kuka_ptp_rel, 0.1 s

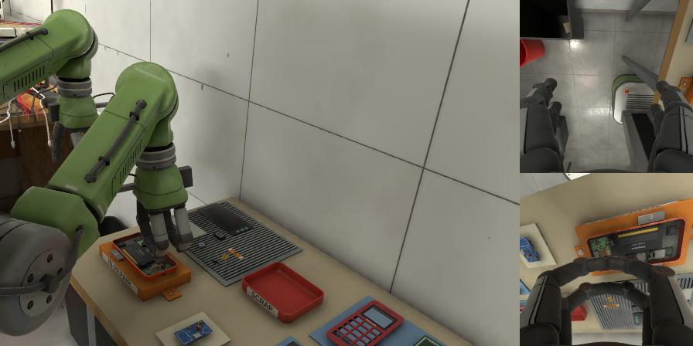R joints -34 -12 57 70 106 155 66, 433 -1 791, 6 -11 -99, 21 97 -9, 0, tips 18 -6 131, 18 6 131, -18 5 130, -18 -5 130. L joints 17 -38 94 55 57 -144 131, 421 300 826, 0 0 -100, 0 -100 0, 126, tips 18 74 147, 18 -74 147, -18 -74 147, -18 74 147. Torso joints 613. Base. Camera 103 -520 1205, 65 65 -40, 73 -67 10

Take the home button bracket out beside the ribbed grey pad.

R: PTP_REL {A1 0.03, A2 -0.18, A3 0.07, A4 -0.17, A5 0.72, A6 -0.80, A7 0.72}
R: SET_thumb({thumb_x 0.0, thumb_y -1.1, thumb_z 0.6})
R: SET_middle({middle_x 0.0, middle_y 1.0, middle_z 0.1})
L: PTP_REL {A1 0.00, A2 0.21, A3 -0.73, A4 0.47, A5 -0.06, A6 0.08, A7 -0.06}
SET_torso({t1 2.0})
